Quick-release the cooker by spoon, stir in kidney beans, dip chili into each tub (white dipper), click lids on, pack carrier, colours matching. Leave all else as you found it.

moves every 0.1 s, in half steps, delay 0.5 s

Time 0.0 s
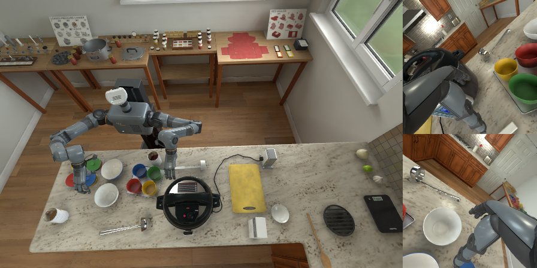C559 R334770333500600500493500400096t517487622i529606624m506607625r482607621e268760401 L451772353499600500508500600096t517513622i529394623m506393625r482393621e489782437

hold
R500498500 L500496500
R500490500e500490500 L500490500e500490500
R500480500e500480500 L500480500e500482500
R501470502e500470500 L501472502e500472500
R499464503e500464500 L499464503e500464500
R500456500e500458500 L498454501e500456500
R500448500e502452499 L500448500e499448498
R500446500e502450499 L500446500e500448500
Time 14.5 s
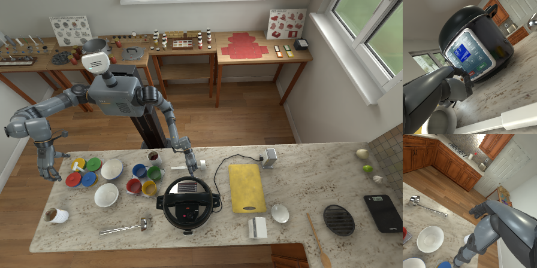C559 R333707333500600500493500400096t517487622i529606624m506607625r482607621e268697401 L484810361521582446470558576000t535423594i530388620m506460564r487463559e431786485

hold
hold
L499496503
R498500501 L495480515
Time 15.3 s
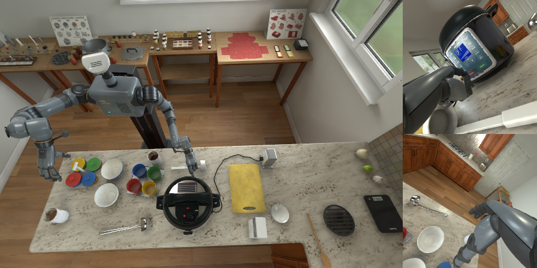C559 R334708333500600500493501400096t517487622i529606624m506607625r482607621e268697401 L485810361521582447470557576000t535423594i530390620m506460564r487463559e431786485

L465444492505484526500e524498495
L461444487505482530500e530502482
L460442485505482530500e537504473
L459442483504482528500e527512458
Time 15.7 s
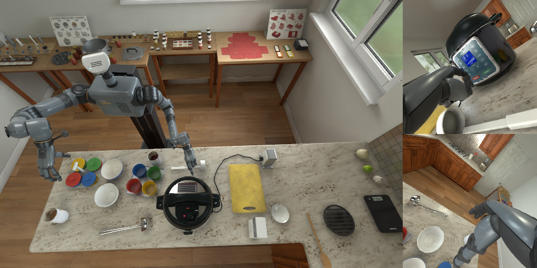C559 R334707333500600500493500400096t517487622i529606624m506607625r482607621e268697401 L482801366520583447467556576000t535423594i530390620m506460564r487463559e431784490

L457442482504482528500e510520441
L453442477502484527500e501524429
L447440473501486525500
L444440470500488523500
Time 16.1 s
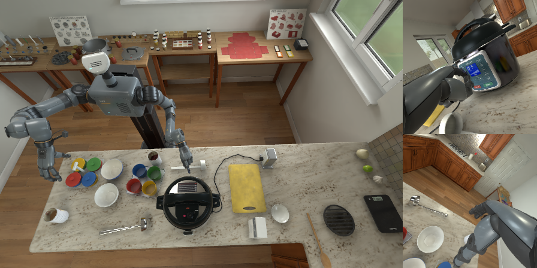C559 R334708333500600501493501400096t517487622i529606624m506607625r482607621e268697401 L474790364509587452448546573000t535423594i530390620m506460564r487463559e435783489

L440438465498490522500
L436438462494492519500
L434436461494494517500
L433434463492494518500
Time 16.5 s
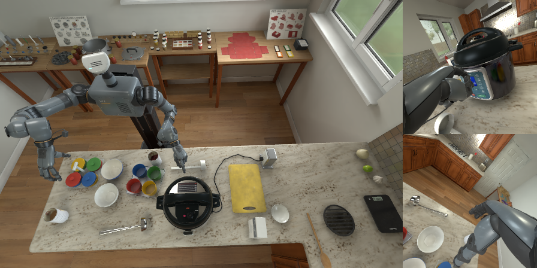C559 R334707333500600500493500400096t517487622i529606624m506607625r482607621e268697401 L464777360496589454432532566000t535423594i530390620m506460564r487463559e438787478

L433432470492494518500
L432430479492494518500e478488414
L432428485490494519500e481484417
L433426493490496519500e492478422
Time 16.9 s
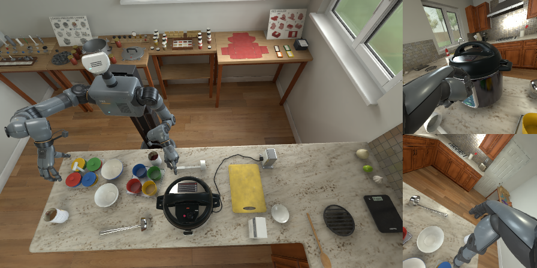C559 R334708333500600500493500400096t517487622i529606624m506607625r482607621e268697401 L450764352486586451423522560000t535423594i530390620m506460564r487463559e437791458

L434424501490496519500e494472421
L434422508490496519500e481468422
L434424512490496519500e451468422
L435422514490496519500e381466429
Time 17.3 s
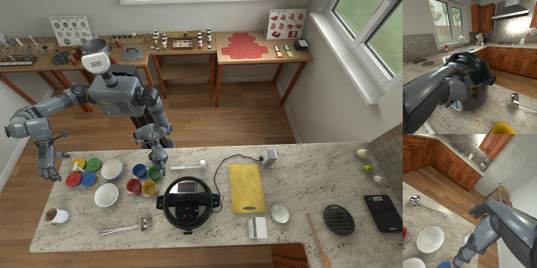C559 R333708333500600500493501400096t517487622i529606624m506607625r482607621e268697401 L435749346477580445418514555000t535423594i530390620m506460564r487463559e432790438

L437426513490496519500e337460448
L454454509494498513500e382468476
L482484505e456486495
L503498501
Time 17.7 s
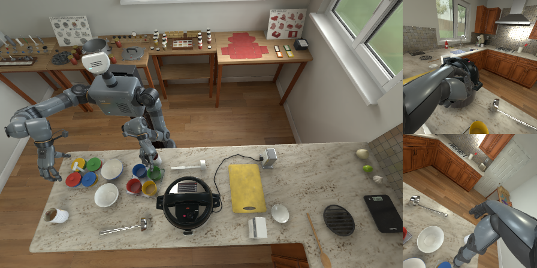C559 R334707333500600500493500400096t517487622i529606624m506607625r482607621e268697401 L421732347468572438414507551000t535423594i530390620m506460564r487463559e429784421

hold
R506500500 L506502500e491500504
hold
R494500500
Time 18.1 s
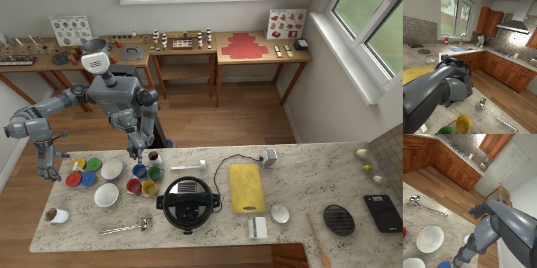C559 R333708333501600501493501400096t517487622i529606624m506607625r482607621e268697401 L409720349462564433413500549000t535423594i530390620m506460564r487463559e404777410

R487502501499500498500 Le511502496
R480506503499500496500 L500500500
R468510506498500494500
R452516508497500493500
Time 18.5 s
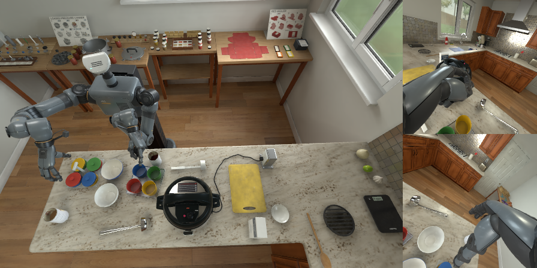C559 R334708333500600501493501400096t517487622i529606624m506607625r482607621e268697401 L411720349462564433413499549000t535423594i530390620m506460564r487463559e402776411

R437522513495500493500e444512549
R427526521495502493500
R423528529495502493500
R424532537496500495500
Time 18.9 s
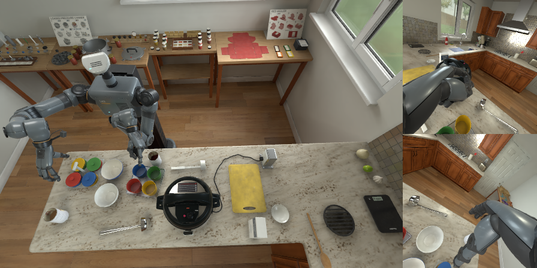C559 R331708333502600500493500400096t517487622i529606624m506607625r482607621e266698403 L410720349462564433413500549000t535423594i530390620m506460564r487463559e403776410

R430536546495500498500e443504597
R435540555e452488606
R444540562498502501500e463484606 Le490500502
R454542565501502504500
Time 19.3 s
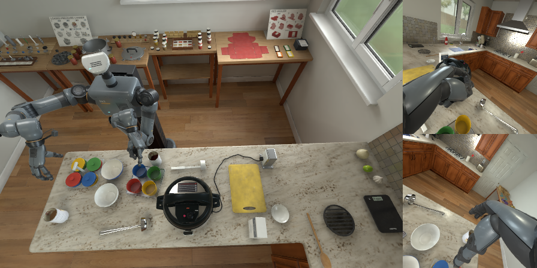C559 R317714337507600496492497400096t517487622i529606623m506607625r482607621e254701413 L410720349462564433413500549000t535423594i530390620m506460564r487463559e403776410

R465544565502500506500
R475544563505498507500
R484542560505498509500
R491538555507500508500 L503500501
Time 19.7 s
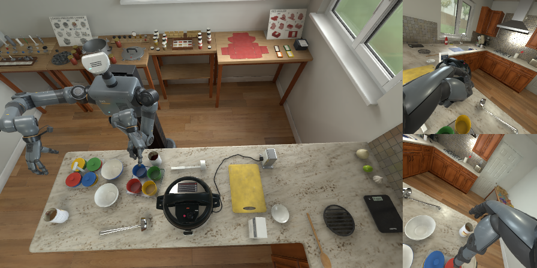C559 R303722347509599493492494401096t517487622i529606623m506607625r482607621e242702433 L410720349462564433413500549000t535423594i530390620m506460564r487463559e403776410

R494534547507500506500
R495528538506498504500e516470541
R495522527505498502500e516474530 L499500498e510502498
R499514515e510484515
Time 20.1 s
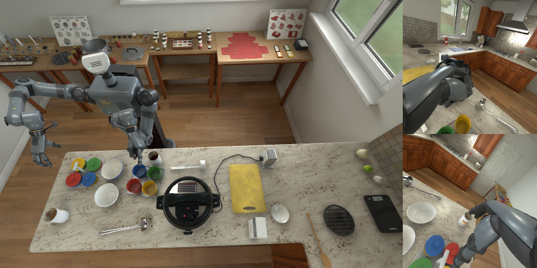C559 R296731361505600495492495400096t517487622i529606623m506607625r482607621e239696454 L410720349462564433413500549000t535423594i530390620m506460564r487463559e401776411

R500504506503500501500e504494505
hold
R500500500
hold
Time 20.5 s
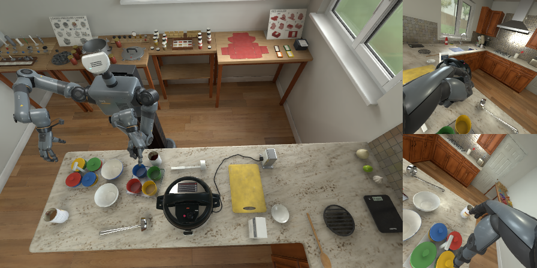C559 R294738371501600499493499400096t517487622i529606623m506607625r482607621e242689466 L410720349462564433413500549000t535423594i530390620m506460564r487463559e402776411

hold
B499500504
B498500510
B497500518
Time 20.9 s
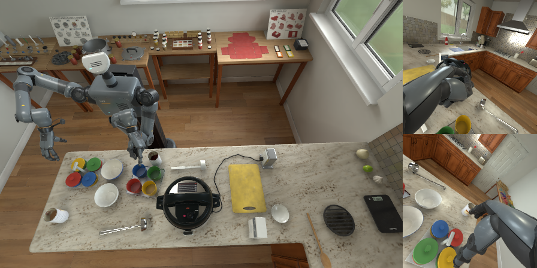C559 R294739372500600500493500400096t517487622i529606623m506607625r482607621e243686468 L410720349462564433413500549000t535423594i530390620m506460564r487463559e403776410

B496500525
R502500499 L503500501e491500504 B495500532
B493500538
R502500499 L503500501 B492500545
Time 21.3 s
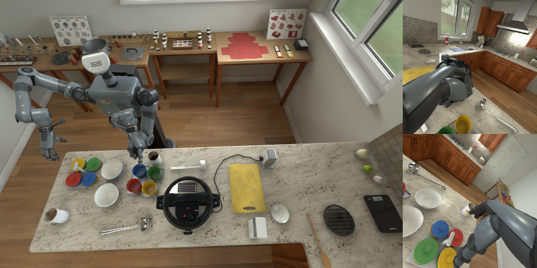C559 R295739372500600500493500400096t517487622i529606623m506607625r482607621e243686468 L411720349463564433413500548000t535423594i530390620m506460564r487463559e403776410

B491500551
B490499557
L503500501 B489499561
B488499566
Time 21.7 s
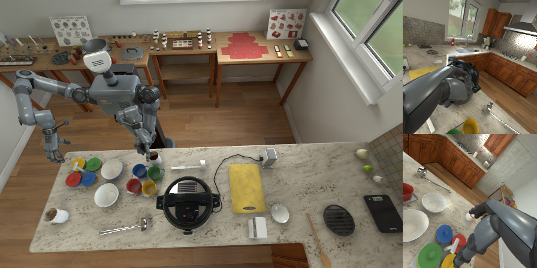C559 R303740368500600500501500400096t517487622i529606623m506607625r482607621e244686461 L421720355468564430409500542000t535423594i530390620m506460564r487463559e407776415

B487499571
R501498502 B486499575
B486499578
B486499581
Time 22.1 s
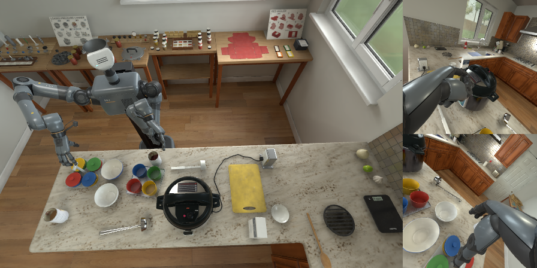C559 R321740364500600500517500401096t517487622i529606623m506607625r482607621e248687447 L439720370479564426404500527000t535423594i530390620m506460564r487463559e415776426

L501500502 B485499584
L501500502500498500500 B484499585
R501500502 B485499586
B485499586
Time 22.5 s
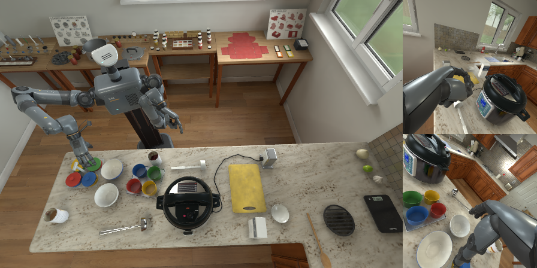C559 R346739363500600500537500407096t517487622i529606623m506607625r482607621e256687429 L461720394495564424400500506000t535423594i530390620m506460564r487463559e424776443

B485498586
B485499584
B485499583
B485499580
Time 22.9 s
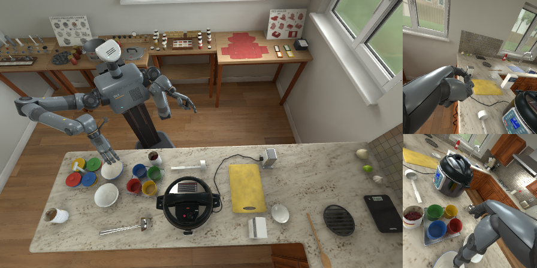C559 R375739369500600500559501419096t517487622i529606623m506607625r482607621e271687410 L478720427515564425402500480000t535423594i530390620m506460564r487463559e430776465

B486499578
B487499574
B487499570
B488499565
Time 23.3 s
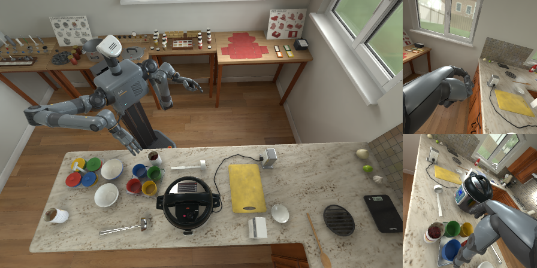C559 R402739382500600500578501437096t517487622i529606623m506607625r482607621e291687395 L487720464533564431410500456000t535423594i530390620m506460564r487463559e431776489

R497500499 B489499560
L499498498 B490499555
B491499549
L499500498 B493499542
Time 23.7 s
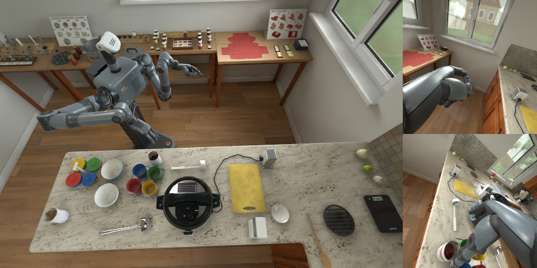C559 R422739399500600500590500456096t517487622i529606623m506607625r482607621e312687386 L486720498548564441423500437000t535423594i530390620m506460564r487463559e426776510

B494499535
B495499529
R499500498 L501500497500502500500 B496499523
B497499515
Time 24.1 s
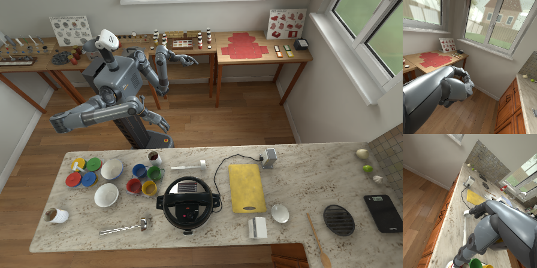C559 R435739415500600500596500473096t517487622i529606623m506607625r482607621e329687383 L481720524558564450435500424000t535423594i530390620m506460564r487463559e419776526

R499500498 L499500498e504500509 B498499508
hold
R499500498
hold
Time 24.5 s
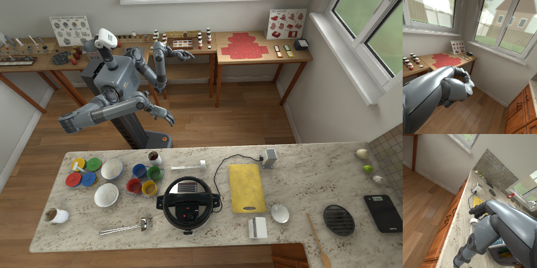C559 R441739425500600500599500483096t517487622i529606623m506607625r482607621e340687383 L475720538563564456443500418000t535423594i530390620m506460564r487463559e413776535

hold
hold
B500500500
B502500500
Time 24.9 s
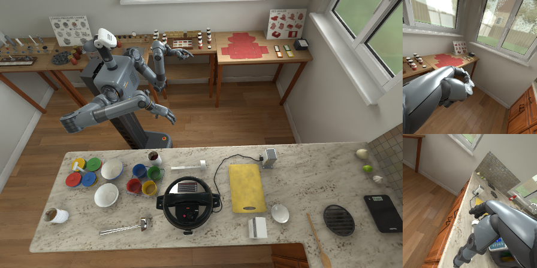C559 R442739427500600500599500485096t517487622i529606623m506607625r482607621e342687383 L474720541563564457444500417000t535423594i530390620m506460564r487463559e412776538

B506500501
B511500501
B515500503
B519500504
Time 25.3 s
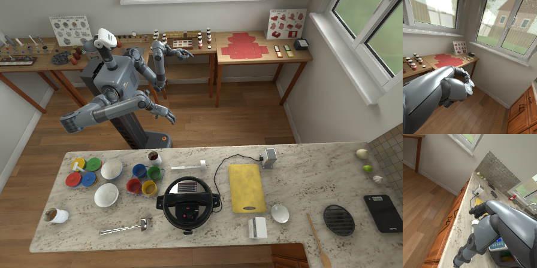C559 R442739427500600500599500485096t517487622i529606623m506607625r482607621e342686383 L474720540563564457444500417000t535423594i530390620m506460564r487463559e412776538

B524500505
B528500506
B532501507
B536501508
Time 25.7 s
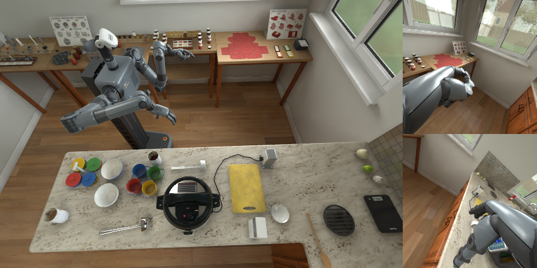C559 R444739426500600500599500484096t517487622i529606623m506607625r482607621e344686383 L477720539563564457444500417000t535423594i530390620m506460564r487463559e414776537

B540501506
B544501505
B548501505
B551501505
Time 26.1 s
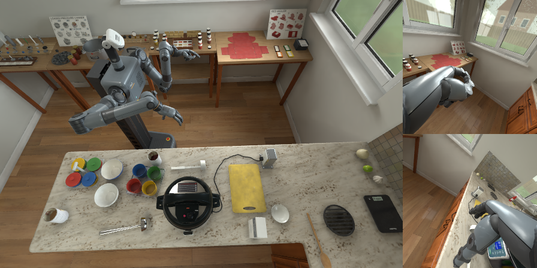C559 R455739425500600500599500485096t517487622i529606623m506607625r482607621e354686381 L487720538564564457444500417000t535423594i530390620m506460564r487463559e424776536

B554501504
B557501505
B560501505
B562501504
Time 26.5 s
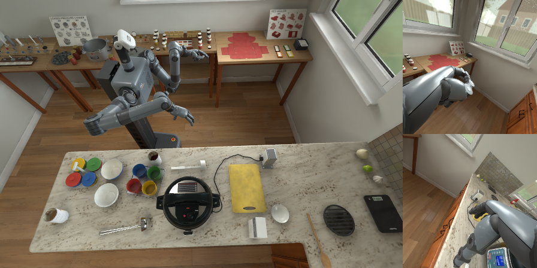C559 R474739424500600500599500487096t517487622i529606623m506607625r482607621e373686379 L505720538564564458446500416000t535423594i530390620m506460564r487463559e440776535

B565501504
B567501504
B569501504
B571501504
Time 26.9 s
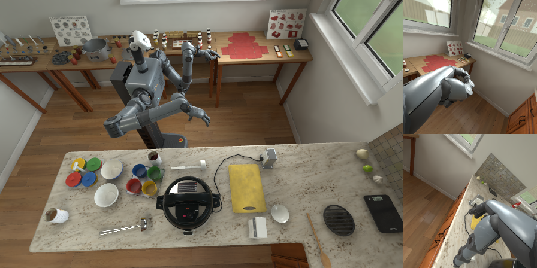C559 R499739422500600500599500488096t517487622i529606623m506607625r482607621e397686376 L528720537565564459447500415000t535423594i530390620m506460564r487463559e463776533

B573500505
B574500505
B575501506
B576501508
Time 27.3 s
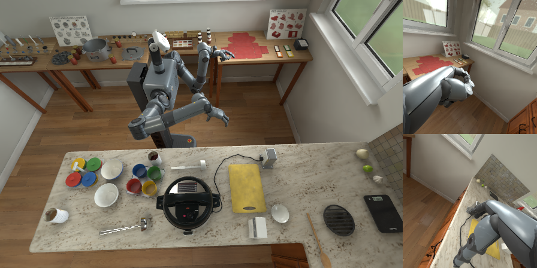C559 R528739421500600500599500490096t517487622i529606623m506607625r482607621e427686373 L555720536566564460449500414000t535423594i530390620m506460564r487463559e490776531

B576501506
B576500504
B576500505
B576500506
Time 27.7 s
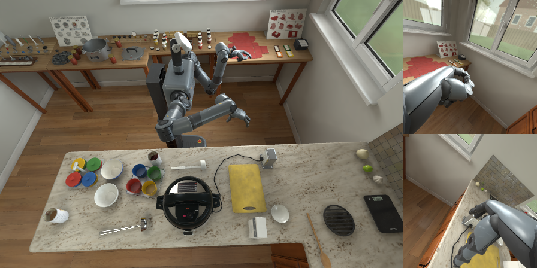C559 R561739419500600500600500491096t517487622i529606623m506607625r482607621e460686370 L586720535566564461450500414000t535423594i530390620m506460564r487463559e520776529

B576501508
B575501507
B574501506
B572500504
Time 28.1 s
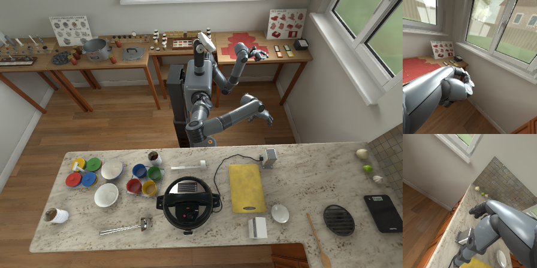C559 R595739419500600500600500493096t517487622i529606623m506607625r482607621e495686367 L618720535567564463451500413000t535423594i530390620m506460564r487463559e552776527

B570500505
B569500505
B567501507
B565501506
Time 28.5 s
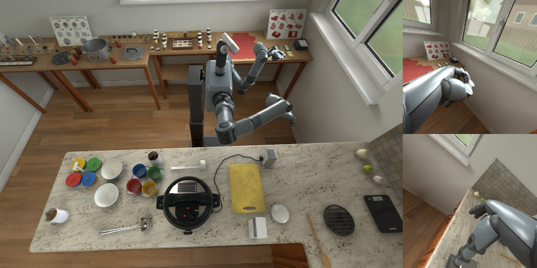C559 R630740419500600500600500495096t517487622i529606623m506607625r482607621e531686366 L650720536568564464453500412000t535423594i530390620m506460564r487463559e584776527

B562500505
B559500503
B556500504
B554500505
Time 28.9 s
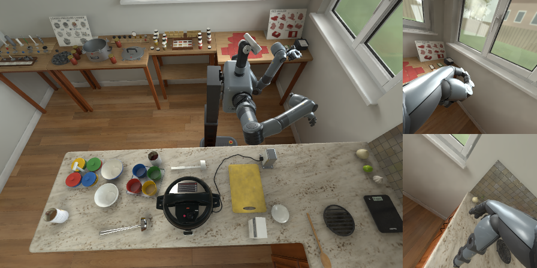C559 R660739419500600500600500497096t517487622i529606623m506607625r482607621e563686365 L679720536568564465455500411000t535423594i530390620m506460564r487463559e614776527

B550500504
B547500505
B543500505
B539500504
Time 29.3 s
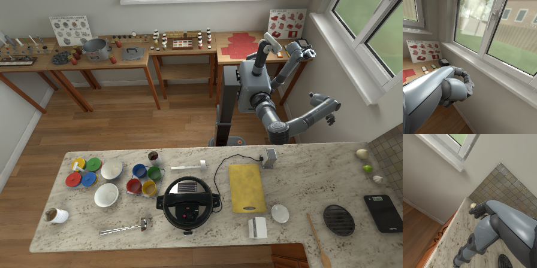C559 R688740421499600500600501498096t517487622i529606623m506607625r482607621e592686364 L705720538569564466456499410000t535423594i530390620m506460564r487463559e640776527

B535500503
B531500502
B527500502
B523500502
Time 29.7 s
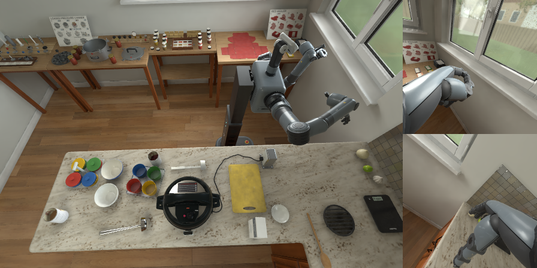C559 R711740422499600500600501500096t517487622i529606623m506607625r482607621e615686364 L726720539569564467457500410000t535423594i530390620m506460564r487463559e662776527

B519500502
B515500502
B510500501
B505500500
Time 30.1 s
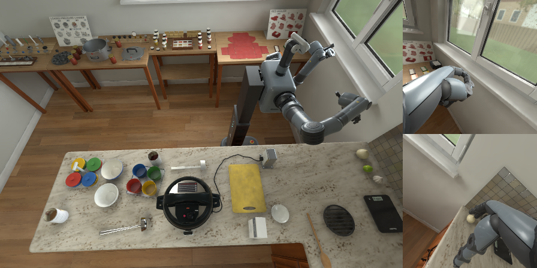C559 R726740423499600500600501501096t517487622i529606623m506607625r482607621e632686364 L740720540569564468458500409000t535423594i530390620m506460564r487463559e677776528

hold
hold
hold
hold
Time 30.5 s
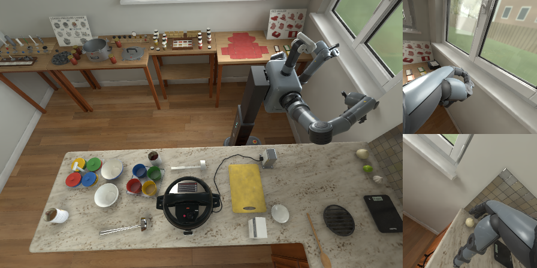C559 R734740423499600500600501501096t517487622i529606623m506607625r482607621e641686364 L747720541569564468458500409000t535423594i530390620m506460564r487463559e685776528

hold
hold
Rm500495500r500499500
Rm500471496r502482501
